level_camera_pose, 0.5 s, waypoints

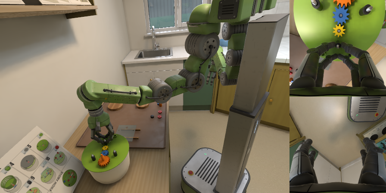R 536 612 1251, 0 100 0, -71 0 -70, 126, tips 18 -74 147, 18 74 147, -18 74 147, -18 -74 147. L -249 508 536, 0 100 0, -98 0 -22, 9, tips 18 13 146, 18 -12 146, -18 -6 146, -18 6 146. Base. Camera 647, -6 49 87, 99 12 0
R634653563500600500429500430126t500500500i500500500m500500500r500500500 L438627384500600500402500478009t500500500i500500500m500500500r500500500 B500500500

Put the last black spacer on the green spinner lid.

L438627384500600500402500478000t500496498i500506498m500504498r500496498
